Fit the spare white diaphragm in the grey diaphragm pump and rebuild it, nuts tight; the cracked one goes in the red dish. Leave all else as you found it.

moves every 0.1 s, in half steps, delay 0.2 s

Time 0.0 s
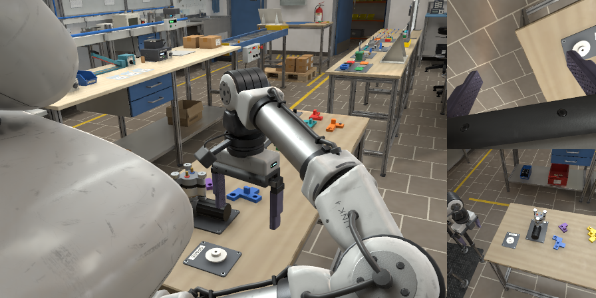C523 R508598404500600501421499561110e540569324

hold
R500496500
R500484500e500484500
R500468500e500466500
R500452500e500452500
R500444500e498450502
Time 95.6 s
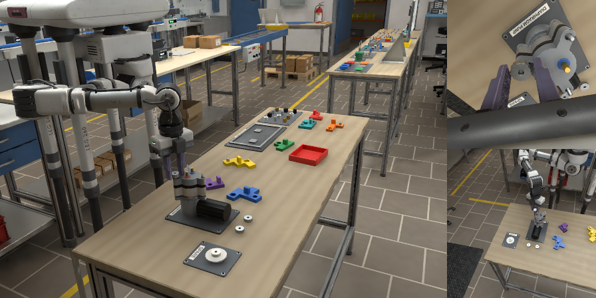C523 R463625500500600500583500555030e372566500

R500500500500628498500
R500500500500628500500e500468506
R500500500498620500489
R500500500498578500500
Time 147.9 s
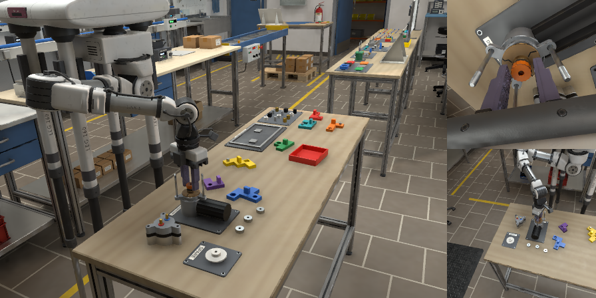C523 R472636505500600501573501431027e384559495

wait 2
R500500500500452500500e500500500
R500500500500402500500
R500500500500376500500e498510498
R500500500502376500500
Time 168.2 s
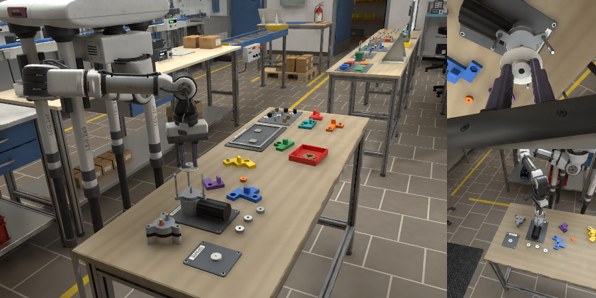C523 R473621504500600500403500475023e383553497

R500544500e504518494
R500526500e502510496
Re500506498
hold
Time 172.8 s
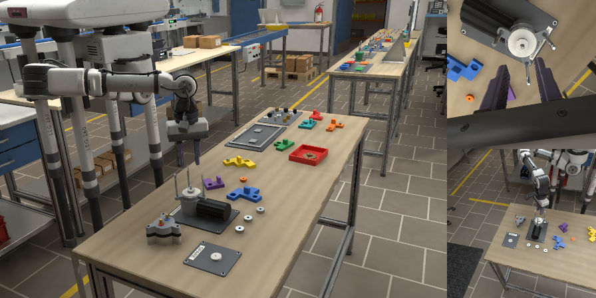C523 R473617506500600500403500475033e383553497

R573534589e611494468
R576544593e626504472
R575552591e634510480
R575556591e636520486
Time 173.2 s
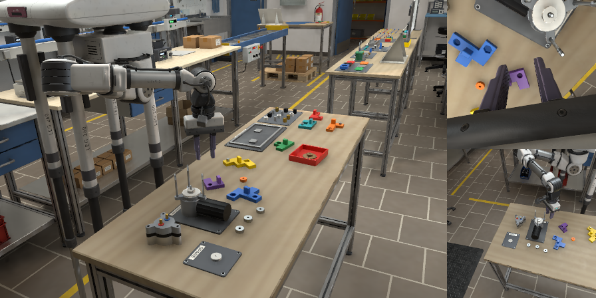C523 R485620521500600500403500475033e400550492

R573560589e636524496
R569562585e636528508
R563562577e620534512
R551558563e598538514
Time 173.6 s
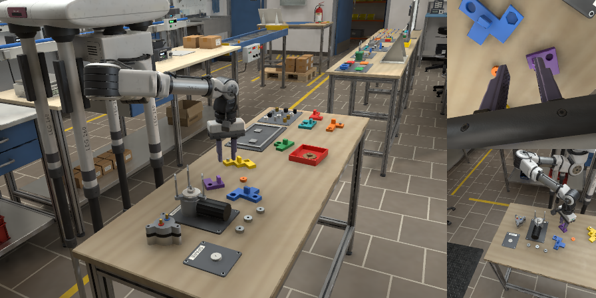C523 R500631539499600500403499475033e428553488

R535550543e566528513
R520534524e540522509
R508516510e516512504
R502504502
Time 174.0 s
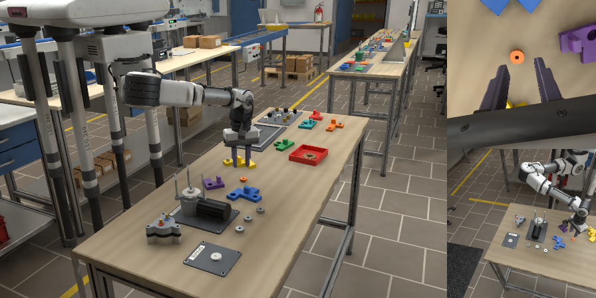C523 R511643552499600500403499475033e449560491

hold
hold
R500518500
R500536502
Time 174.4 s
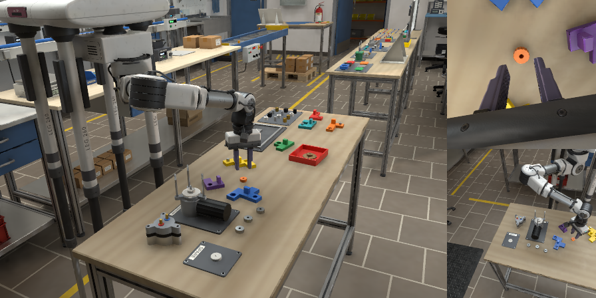C523 R512645553500600500403500475033e451561492

R500548502
R500548502
R498540500
R498530500e506510502
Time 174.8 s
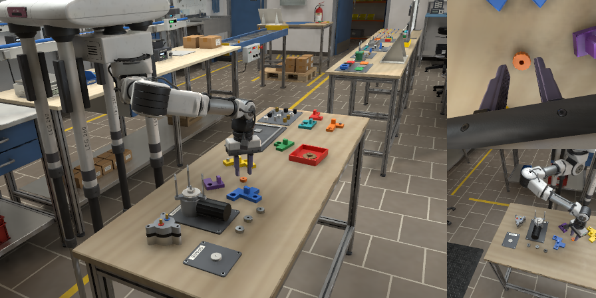C523 R512652554500600500403500475033e453565491

R500514498e504498502
Re504500502
hold
R500502500500500500485
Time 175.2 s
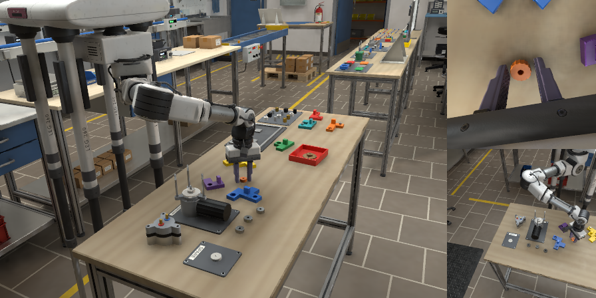C523 R512658554500600500403500475033e454568492

hold
hold
hold
hold
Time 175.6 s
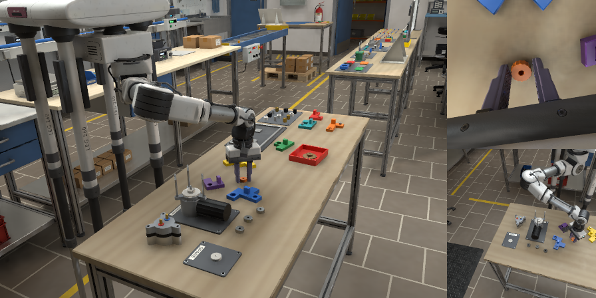C523 R512658554500600500403500475024e454568492

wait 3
R498478498500498500500
R494452492500494500500
R480428474500490500500
R465418457500484500500
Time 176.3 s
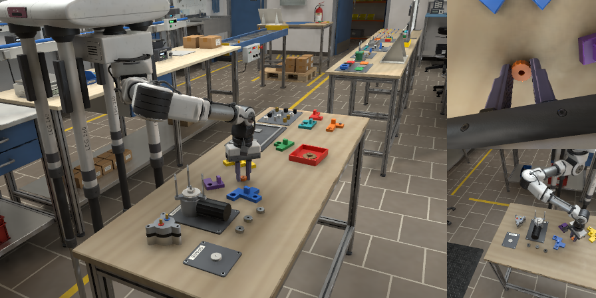C523 R512655553500600500403500474024e453567491

R451414439500478500500e398442486
R441416429500474502500e384446490
R435420421500472502500e372458496
R433426415500470502500e366472502
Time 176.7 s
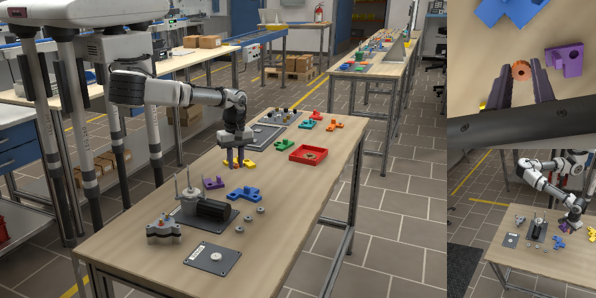C523 R504638544500600500407500462024e439558489

R431434413500470502500e364482508
R429440411500470502500e368490516
R427446409500470500500e374496526
R427454409500474500500e382506530
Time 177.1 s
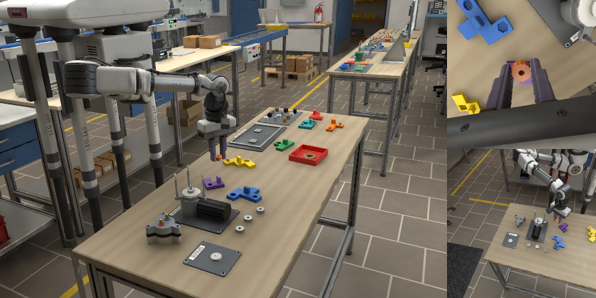C523 R490624527500600500417500444024e412551489

R433470419500478502500e404512528
R443488433500484502500e428516523
R463514455500488502500e456518513
R480538474e480520504
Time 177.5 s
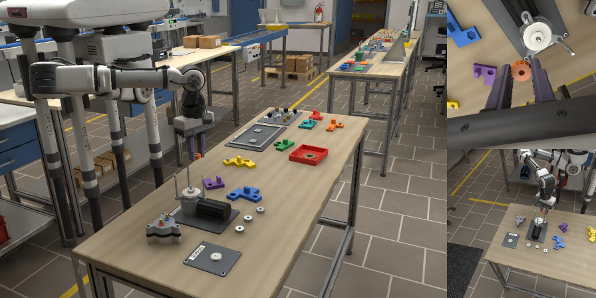C523 R476616510500600500428500430024e388552495

R494562490e496530494
R498574498e502534490
R502566500e504528490
R500548500
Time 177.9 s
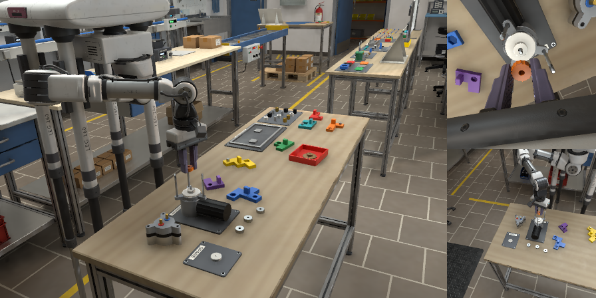C523 R472624504499600500431500428024e383557496

R500526500
hold
hold
hold
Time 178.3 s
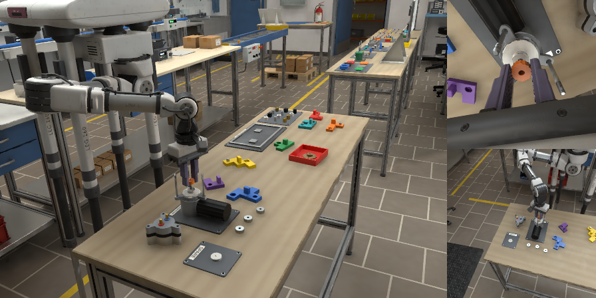C523 R472633504500600500431500428024e383561495

R502500500
R502502500
R500504500
R500506500
R500510502
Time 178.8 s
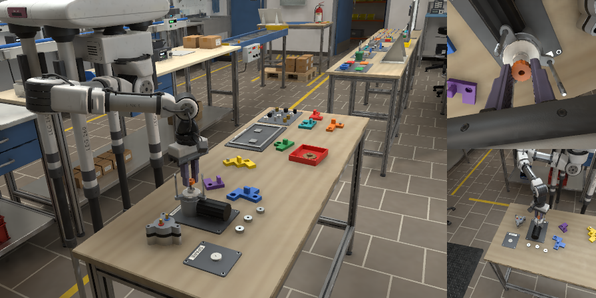C523 R472633504500600500431500428024e384561495

R500512502
R500512500
R500512500
R500512500
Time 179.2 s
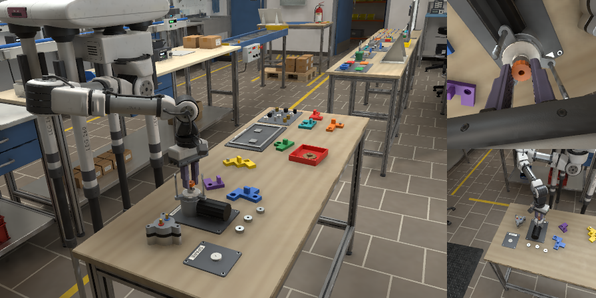C523 R472635505500600500431500428024e384562494

R502512500
R502516502
R500500500
hold
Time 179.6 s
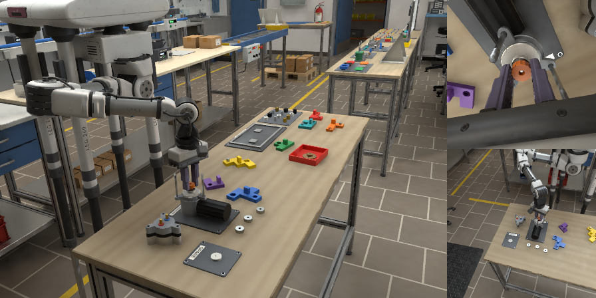C523 R472636504500600500431500428024e384563494

hold
hold
hold
hold
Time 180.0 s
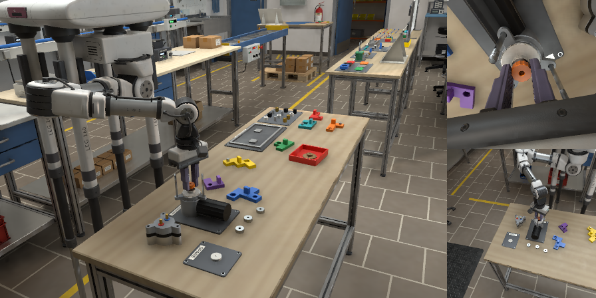C523 R472636504500600500430500428023e384564494

R502500502500548498506
R502500502500598498500e500490502
R500500502498626498500
R500500502498628500500e502488500
R502500502498628500500e502486500
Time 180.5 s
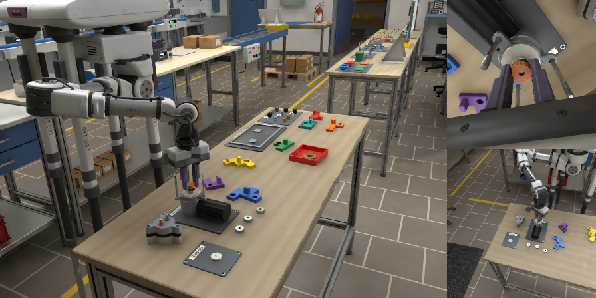C523 R472636504500600500411500454023e383563494

R502500502500628498500
R502500502498630498500e504484502
R502500502498630500500
R502500502498628498500e506480502
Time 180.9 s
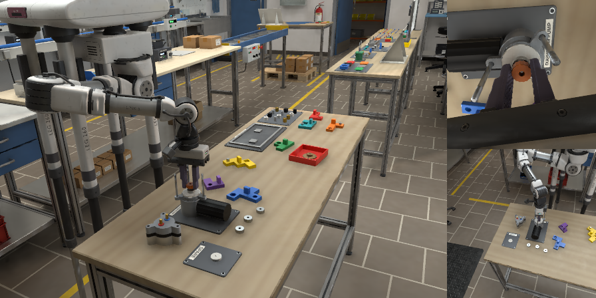C523 R472636504500600500408500540023e384561495

R504500502500628498500
R504500502500630498500e506484502
R504500500498630498500
R504500500498628498500e506484502
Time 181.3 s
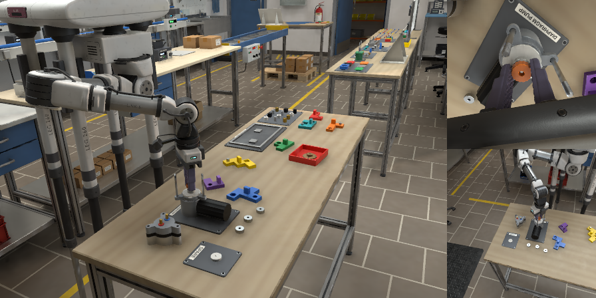C523 R472636504499600499474500597023e385557495

R504500500498628498500e506480504
R504500500498628498500
R504500500498630500500e506482502
R502500500498630500500
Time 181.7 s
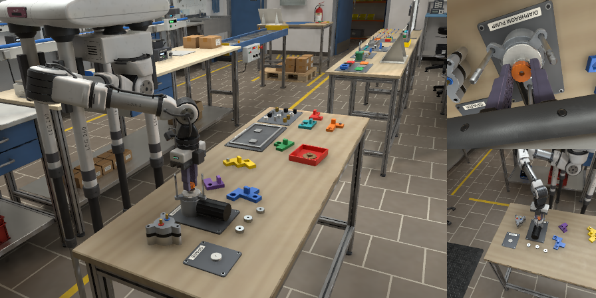C523 R472636505499600500559500580023e386554495

R502500500496628500500
R502500500496628500500e496510498
R502500500498628500500
R502500500498630500500
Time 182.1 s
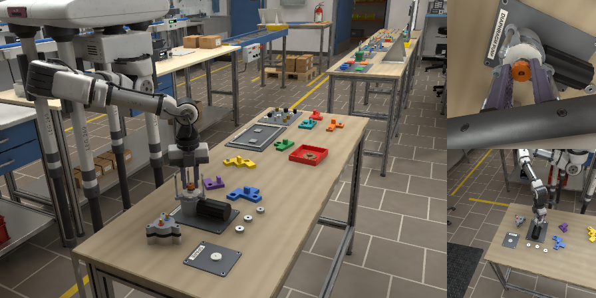C523 R472636505499600501600501503023e386551496

R502500500498622500510e504480504
R502500500498578500508
R502500500500532500500
hold
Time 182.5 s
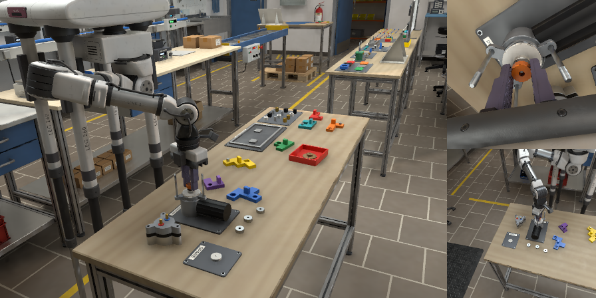C523 R472636505500600501566501425023e386552496

hold
hold
R498500500500490500500
R498500500500450500500
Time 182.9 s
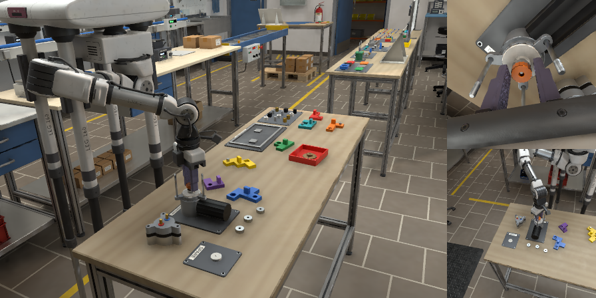C523 R473636505500600501554501416031e387551496

R500498500500404500500e496516496
R500498500500378500500e496516496
R500500500500372500500
R500502500502372500500e496520496
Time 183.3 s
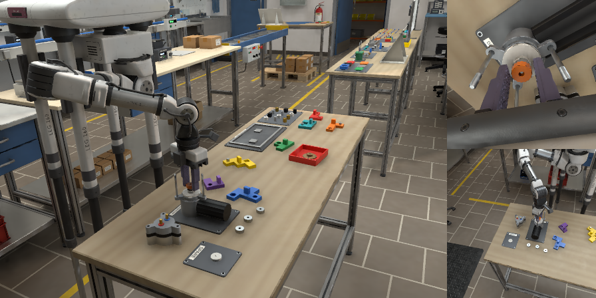C523 R472636505500600501579501438031e386553496

R500500500502372500500
R500500498502372500500e498512498
R500500500500372500500
R498500500500372502500
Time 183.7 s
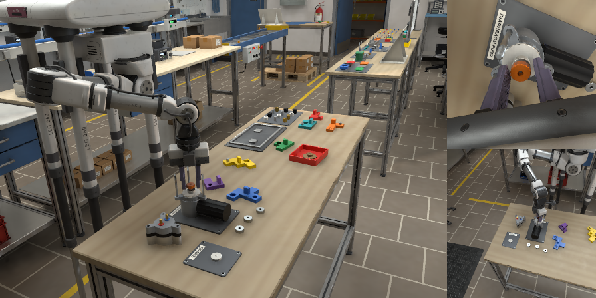C523 R472636505500600500597500523031e385556495

R500500500500372502500e498512498
R500500500502372500500
R500500500502372500500e496510500
R500500500500372500500
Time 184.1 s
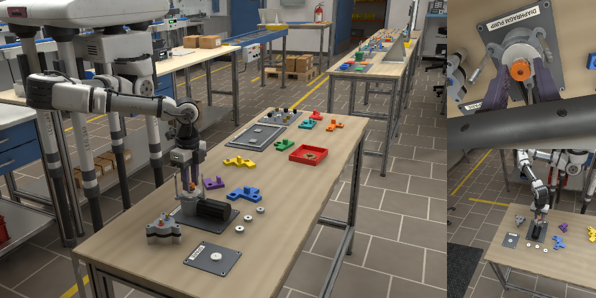C523 R472636505499600499532501595031e384560495

R500500500500372500500e500506500
R500500500500372500500
R500500500500372502500
R500500500500372502500e498510498
